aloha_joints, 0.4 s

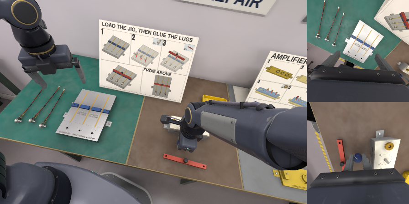R joints -9 32 -5 117 -30 37 107, 400 -180 41, 0 0 -100, 97 22 0, 25. L joints -23 4 -22 113 -21 65 48, 362 260 202, 0 0 -100, 62 -78 0, 110. Torso joints 536. Base. Camera 178 -111 575, 54 16 -83, 40 -91 8
[-0.406, 0.064, -0.389, 1.973, -0.360, 1.136, 0.844, 1.00, -0.151, 0.559, -0.080, 2.040, -0.523, 0.643, 1.865, 0.23, 0.536, 0.000, 0.000, 0.000]

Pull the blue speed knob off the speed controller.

[-0.407, 0.062, -0.389, 1.974, -0.361, 1.137, 0.845, 1.00, -0.150, 0.627, -0.111, 2.050, -0.555, 0.557, 1.890, 0.00, 0.536, 0.000, 0.000, 0.000]
